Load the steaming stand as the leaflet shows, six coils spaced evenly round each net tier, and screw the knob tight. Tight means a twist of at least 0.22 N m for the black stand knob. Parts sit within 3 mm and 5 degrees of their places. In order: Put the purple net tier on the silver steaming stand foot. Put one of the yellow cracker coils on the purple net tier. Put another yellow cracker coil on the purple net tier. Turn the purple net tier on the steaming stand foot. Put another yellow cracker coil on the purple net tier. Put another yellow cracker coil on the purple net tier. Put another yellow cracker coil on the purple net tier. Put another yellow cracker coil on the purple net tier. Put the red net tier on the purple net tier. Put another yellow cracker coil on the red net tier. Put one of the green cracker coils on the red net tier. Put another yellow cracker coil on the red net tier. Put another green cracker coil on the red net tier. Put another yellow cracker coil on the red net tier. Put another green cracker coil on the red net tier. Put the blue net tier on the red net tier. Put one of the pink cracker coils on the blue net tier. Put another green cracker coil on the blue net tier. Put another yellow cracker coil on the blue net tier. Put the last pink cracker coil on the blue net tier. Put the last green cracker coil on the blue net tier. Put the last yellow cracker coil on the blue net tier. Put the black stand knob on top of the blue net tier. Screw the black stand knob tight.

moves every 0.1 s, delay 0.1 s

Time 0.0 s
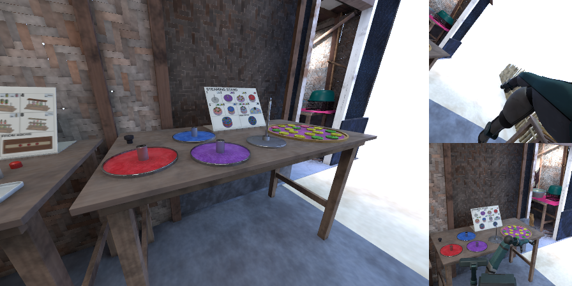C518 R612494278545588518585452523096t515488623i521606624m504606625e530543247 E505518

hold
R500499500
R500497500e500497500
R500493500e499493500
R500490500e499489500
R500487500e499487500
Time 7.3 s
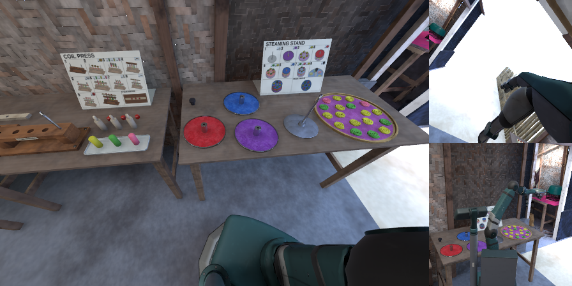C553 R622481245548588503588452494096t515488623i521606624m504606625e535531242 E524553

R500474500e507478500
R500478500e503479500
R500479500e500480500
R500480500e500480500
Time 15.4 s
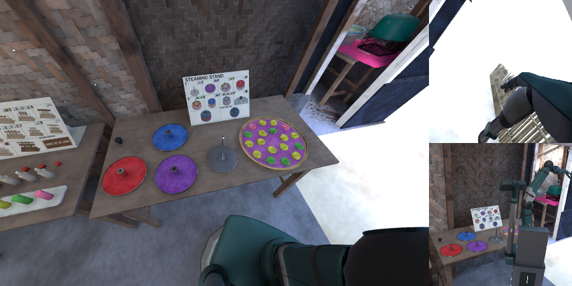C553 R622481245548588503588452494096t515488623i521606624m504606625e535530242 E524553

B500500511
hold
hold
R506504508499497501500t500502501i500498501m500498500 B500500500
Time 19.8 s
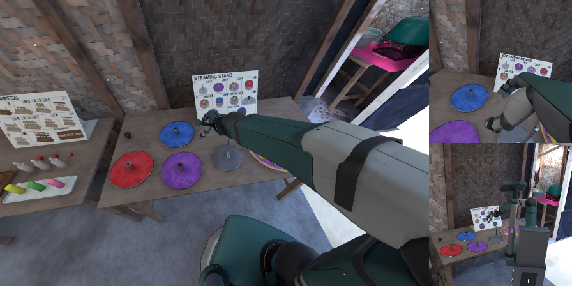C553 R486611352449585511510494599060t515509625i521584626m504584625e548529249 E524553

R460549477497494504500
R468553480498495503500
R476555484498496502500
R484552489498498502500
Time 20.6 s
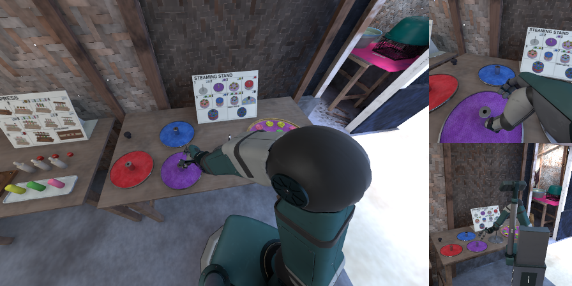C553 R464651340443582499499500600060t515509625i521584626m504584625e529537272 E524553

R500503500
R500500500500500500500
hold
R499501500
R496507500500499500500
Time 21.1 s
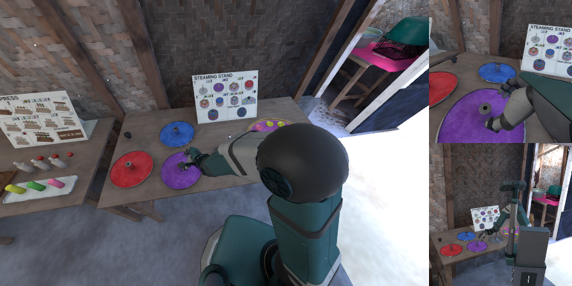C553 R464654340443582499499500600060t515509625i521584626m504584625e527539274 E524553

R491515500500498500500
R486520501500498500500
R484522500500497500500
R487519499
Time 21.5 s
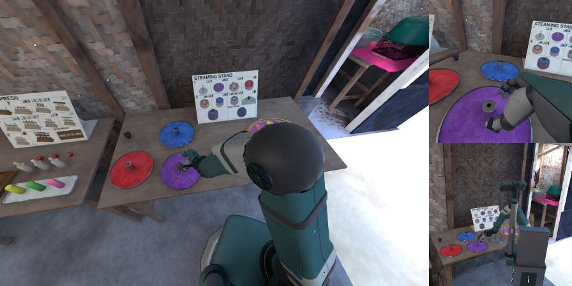C553 R461659340443582498497501600060t515509625i521584626m504584625e523542278 E524553

R491514499500498500500
R495507499
hold
R500500500
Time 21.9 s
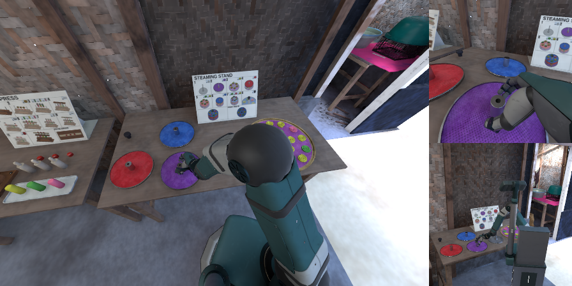C553 R456665340443582496494500600060t515509625i521584626m504584625e518547281 E524553

hold
Rt500506500i500494500m500494500
Rt500512500i500488500m500488500
Rt500512500i500488500m500488500
Rt500511500i500487500m500488500
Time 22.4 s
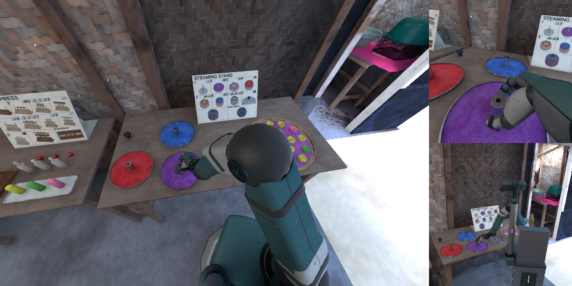C553 R456666340443582496494500600049t515514625i521578626m504579626e518547282 E524553

Rt500510500i500494500m500495500
Rt500503500i500494500m500494500
Rt500499500i500498500m500499500
Rt501512496i500490497m500495498
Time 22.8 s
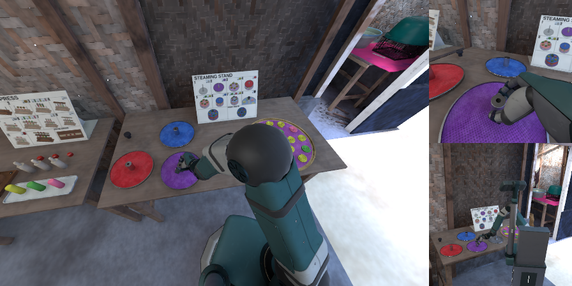C553 R456666340443582496494500600028t515524625i521567626m504568626e518547282 E524553

Rt503526491i499483494m500492496
Rt503532488i499480493m500490496
Rt503530489
Rm501489497
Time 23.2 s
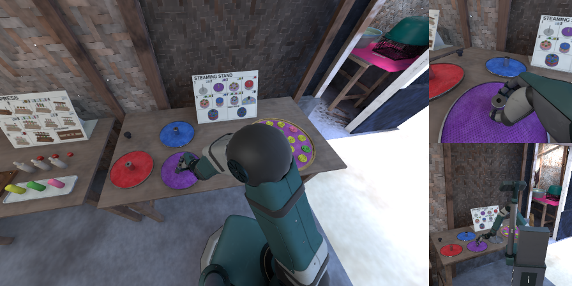C553 R456666340443582496494500600023t515527624i521565625m503567625e518547282 E524553

hold
Rt503526491i499483494m501490497
Rt502524492i499485495m501491497
R500498500t502520494i499487496m501493498
R500492500t502518495i499489497
R500483499t501517496m500494498
R500470499t501516496i499490497
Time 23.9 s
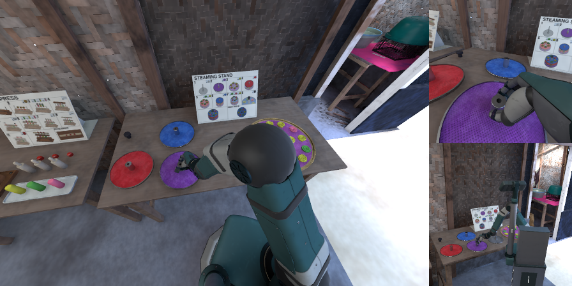C553 R456663340443582496494500600024t515526624i522565625m504567625e518546281 E524553

R500459500t501515496
R500450500
R500446500t501516496
R501444500t502517495i499489497
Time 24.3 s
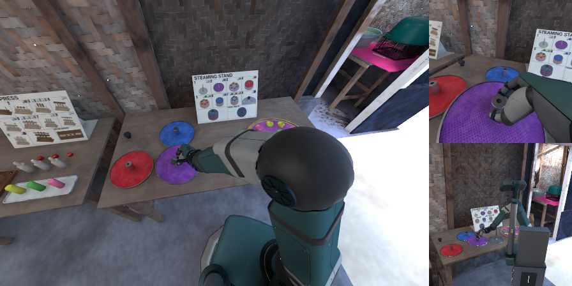C553 R456645340443582496494500600024t515526624i522565625m504567625e526538271 E524553

R503444501500501500500t502518495
R510446506500502500500
R518451510500504500500i499488496m501493498
R530462516500507500500
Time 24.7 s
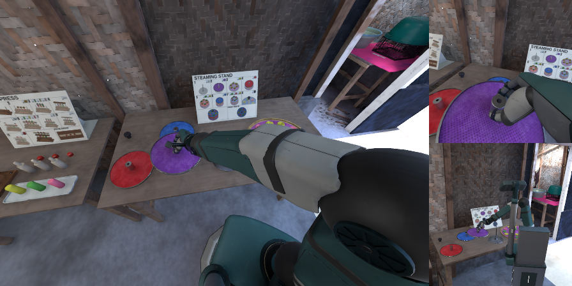C553 R459622341443582498497500600024t515526624i521565625m504567625e538531259 E524553

R540473520500509499500
R547485521500510499500
R552494521500511499500
R554499519500512499500
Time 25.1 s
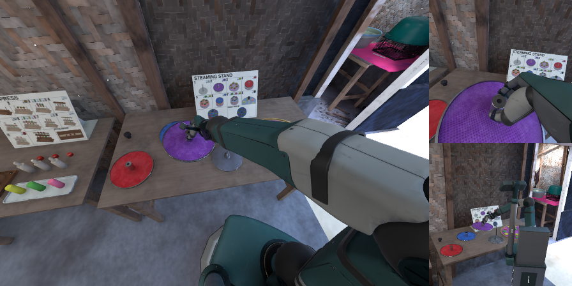C553 R477611350444582506510500599024t516526624i521564625m504567625e546529251 E524553

R555501517500512499500
R557501514500512499500
R557501512500512498500
R554501509500511498500
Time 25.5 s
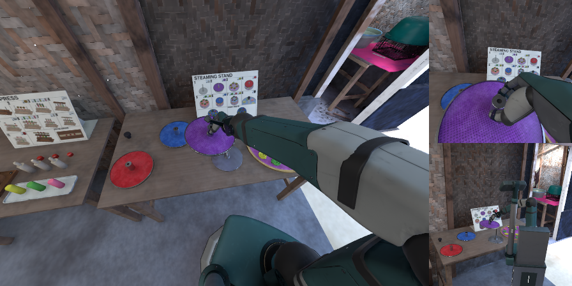C553 R499611356446583515528500596024t516526624i521564625m504567625e550529247 E524553

R548502506500510499500
R536504504500508499500
R524506502500505499500
R513505502
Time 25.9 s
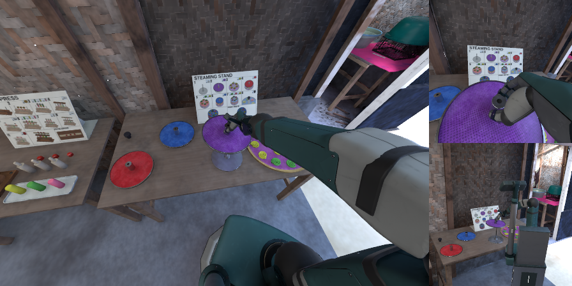C553 R516612358449584522540500592024t516526624i521564625m504567625e551528244 E524553

hold
R502500500
hold
hold
R501500500499499498500
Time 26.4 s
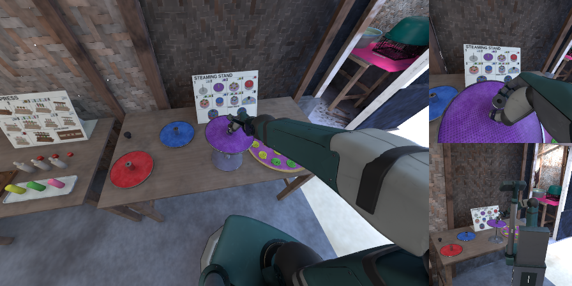C553 R518613359450584522541500591024t516526624i521564625m504567625e552528244 E524553

R500501500499498497500
R500501501499497497500
R500501501499497497500
R500501500499497497500
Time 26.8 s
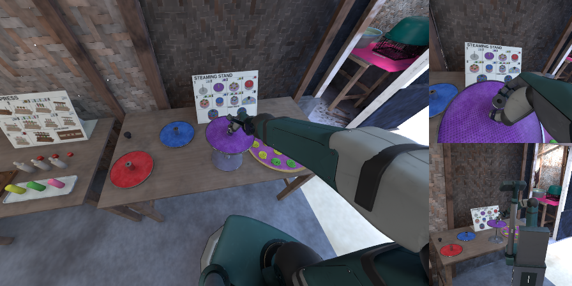C553 R519614359453586520538500592024t516526624i521564625m504567625e551528245 E524553

R500502500499497497500
R500504500
R500506500
R500506500
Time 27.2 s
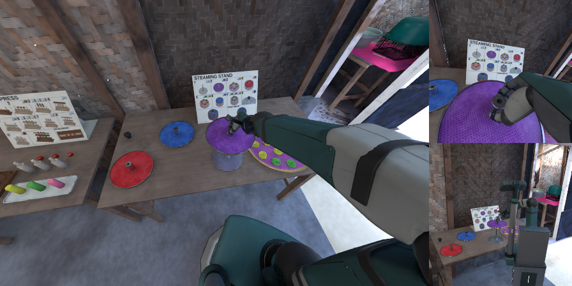C553 R519615359455588517535500594024t516526624i521564625m504567625e551528246 E524553

R500505500
R500503500
hold
hold
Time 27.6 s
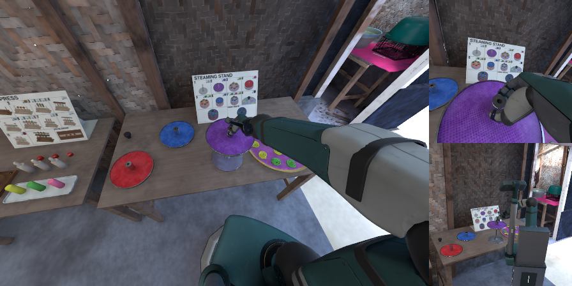C553 R518618359455588517535500594024t516526624i521564625m504567625e551529247 E524553

hold
R500509500
R500520500
R500530500t500518495i499489497
R501535499
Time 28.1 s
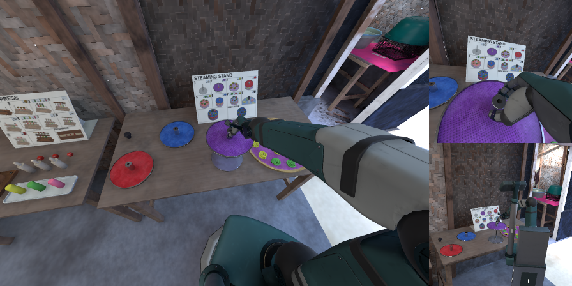C553 R518622359455588517535500594024t516526624i521564625m504567625e550529250 E524553

R501537499
R501537500
R501538500
R501537500
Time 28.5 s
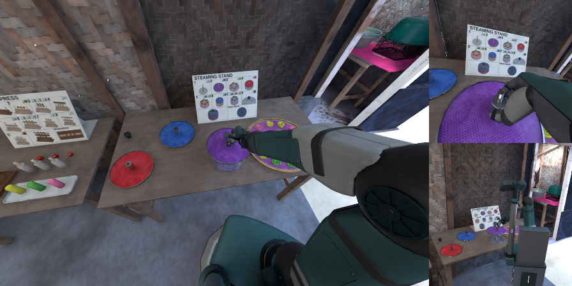C553 R518637359455588517535500594024t515526624i521565625m504567625e548531261 E524553

R501536500
R501533499t501517495i499490496
R501526499
R500518500
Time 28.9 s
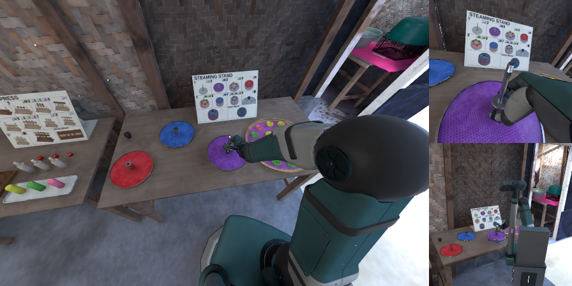C553 R518653359455588517535500594024t515526624i521565625m504567625e545535274 E524553

R501509500t500519495i500488497m500493497
Rt501521494i500487497m500492497
Rt501522493i499487496
Rt501521493
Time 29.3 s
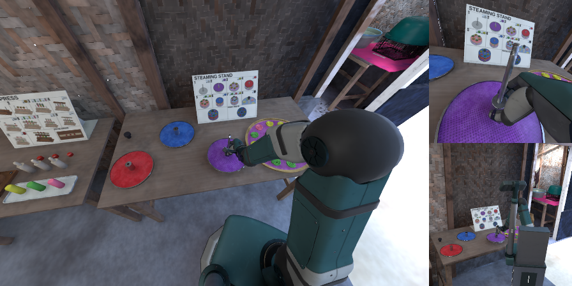C553 R519658359455588517535500594024t516526624i522564625m504566625e544537279 E524553

Rt500515496i499491497m500494498
Rt500505499i500497499m500498499
Rt500499500i501501500m500501500
Rt500497500i501503500m500503500
Rt500496500i500505500m500505500
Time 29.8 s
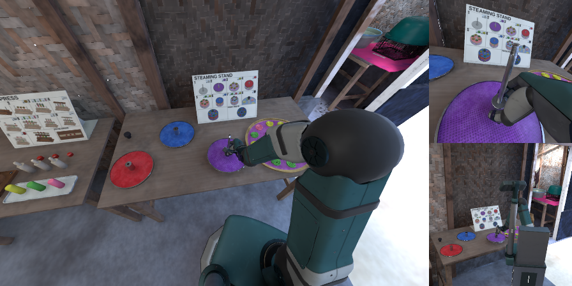C553 R519658359455588517535500594027t516524624i522566625m504567625e544537279 E524553

Rt499484500i500519500m500516500
Ri499518500m500515500
Rt500490500i499512500
Rt500497500
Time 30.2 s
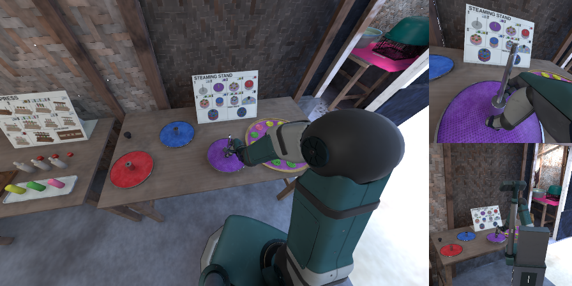C553 R519658359455588517535500594057t515510625i522583625m504582625e544537279 E524553

hold
R501499499
R506495497500501500500
R513489495500503500500
R521480492500505500500
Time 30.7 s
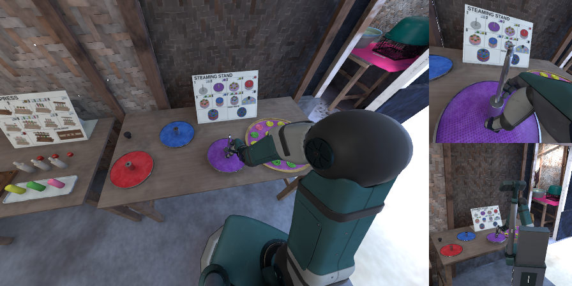C553 R520657358456588517536500593060t515509625i521585626m504584625e545537278 E524553

R525472491500505500500
R522467498500503497500
R520470507499499494500
R522489519498495489500
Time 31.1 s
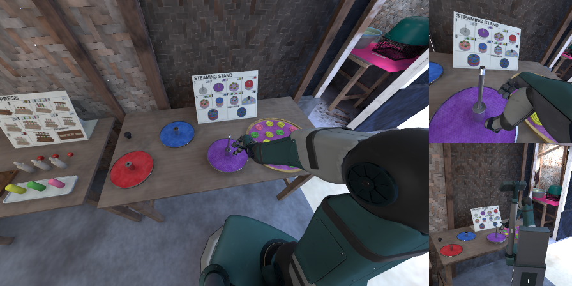C553 R530645357459589520541499591060t515509625i521585626m504584625e549532265 E524553

R528510528497492486500
R532521531496491485500
R534522529496490485500
R536522527496490485500
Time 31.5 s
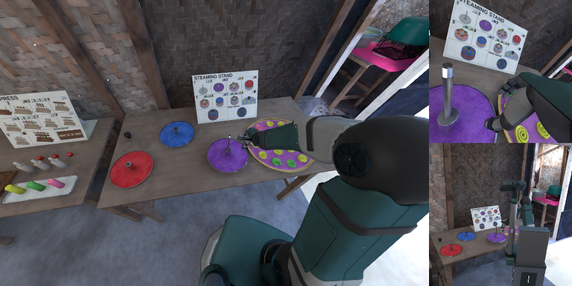C553 R542649367476596511529496596060t515509625i521585626m504584625e551534272 E524553

R538522527496490485500
R536521524496490487500
R532518519496492489500
R522517511497495493500
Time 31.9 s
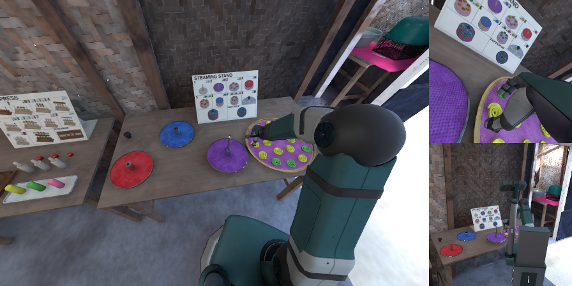C553 R557658378495600502514499599060t515509625i521585626m504584625e555541286 E524553

R512515505499497496500
R506509502
hold
hold
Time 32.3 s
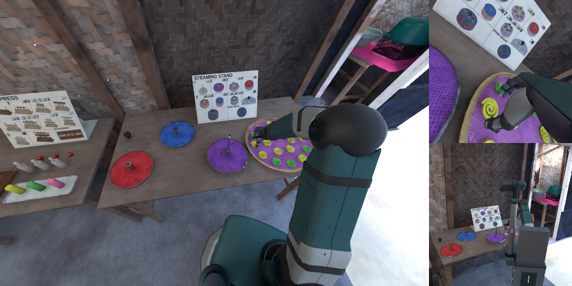C553 R562664380500600500510500600060t515509625i521585626m504584625e557545292 E524553

hold
R501508499t500498500i500502500m500502500
R501516499
R501519500i500501500
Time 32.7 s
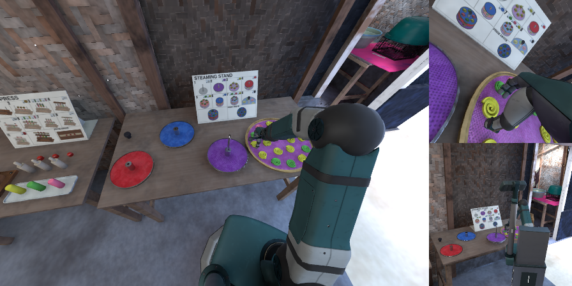C553 R562666380500600500510500600062t515508625i521586626m504585625e557546293 E524553

R501515500
R500508499
R500503499
hold
